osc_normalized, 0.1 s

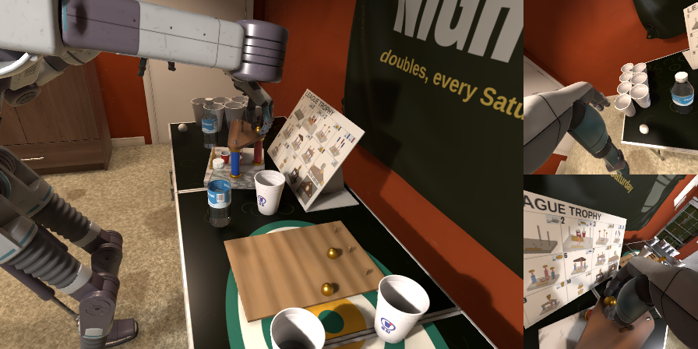R 640 172 178, 1 -1 -100, 46 -89 2, 20, tips 19 39 153, 34 76 155, 10 83 156. L 314 581 284, 2 2 -100, -87 -50 -3, 119, tips 21 14 152, 30 -130 154, 6 -130 154. Base. Camera 333 -846 624, 26 81 -52, 96 -28 5

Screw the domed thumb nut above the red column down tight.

[0.000, 0.000, 0.000, 0.000, 0.000, 0.000, 0.52, 0.006, -0.026, 0.000, -0.001, 0.033, -0.001, -0.006, 0.026, -0.001, 0.000, 0.000, 0.000, 0.000, 0.000, 0.000, -1.00, 0.000, 0.000, 0.000, 0.000, 0.000, 0.000, 0.000, 0.000, 0.000, 0.000, 0.000, 0.000]
